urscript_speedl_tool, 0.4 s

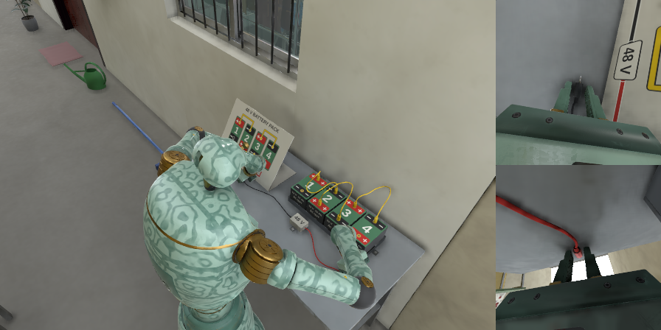R 399 1250 610, 35 76 -54, 85 -1 53, 21. L -62 1250 1171, -33 87 38, 74 -1 67, 26. Base. Camera 1265, -2 70 71, 100 3 0

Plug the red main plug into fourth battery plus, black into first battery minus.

speedl(in_tool([-0.009, -0.001, -0.015, 0.00, 0.00, 0.00]), a=5) # right
rq_move(254) # right
speedl(in_tool([0.005, 0.001, -0.014, 0.00, 0.00, 0.00]), a=5) # left
rq_move(255) # left
set_base([0.000, 0.000, 0.000])
